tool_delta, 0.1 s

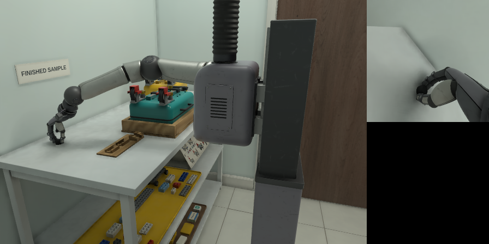R -486 377 957, 0 100 0, -94 0 34, 20, tips 13 23 105, 20 55 106, 5 55 106, -8 34 56. Base. Camera 1153, 0 31 95, 100 1 0

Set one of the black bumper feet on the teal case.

R500500500500500500483t501514496i500495498m500494497r500500497 B500500500
